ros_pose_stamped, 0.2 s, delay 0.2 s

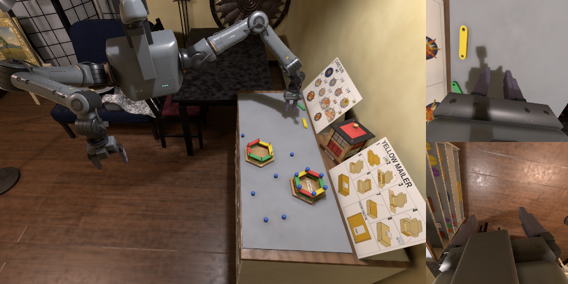R 463 -223 278, 0 0 -100, 0 -100 0, 94. L 213 758 88, 13 -5 -99, -32 -95 0, 32. Base. Camera 1121 44 1011, -65 16 -75, 28 96 -4
right_pose: {position: {x: 0.4633, y: -0.2226, z: 0.2777}, orientation: {x: -1.000, y: 0.000, z: 0.000, w: 0.000}}
right_gripper: {position: 0.0940}
left_pose: {position: {x: 0.2128, y: 0.7575, z: 0.0880}, orientation: {x: 0.984, y: -0.163, z: 0.070, w: 0.013}}
left_gripper: {position: 0.0318}
base: {forward: 0.0000, left: 0.0000, turn_left: 0.000}

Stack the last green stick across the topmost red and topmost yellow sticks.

right_pose: {position: {x: 0.4632, y: -0.2226, z: 0.2776}, orientation: {x: -1.000, y: 0.000, z: 0.000, w: 0.000}}
left_pose: {position: {x: 0.1662, y: 0.8465, z: 0.0785}, orientation: {x: 0.995, y: -0.024, z: 0.093, w: 0.002}}
base: {forward: 0.0001, left: 0.0001, turn_left: 0.000}
